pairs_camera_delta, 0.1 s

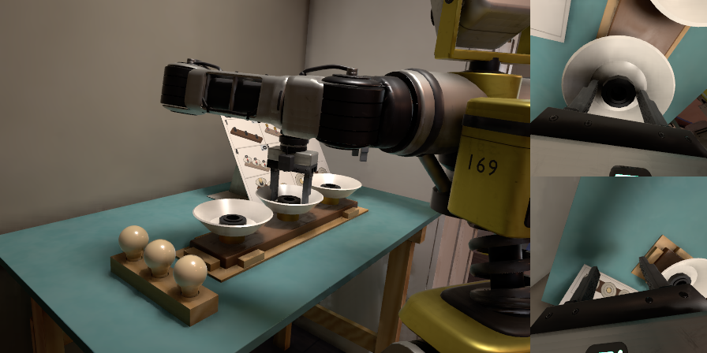R 294 -68 1217, -5 97 25, 8 26 -96, 70. L 59 54 943, -6 97 25, 88 17 -45, 70. Base. Camera 367, 6 -97 -25

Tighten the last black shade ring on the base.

R: position x=+0 y=+0 z=+0 rotation rx=+0.0 ry=-0.1 rz=+0.0 | L: position x=+0 y=+0 z=-1 rotation rx=+0.0 ry=-1.1 rz=-0.2 | base forward=+0 left=+0 turn_left=+0.0
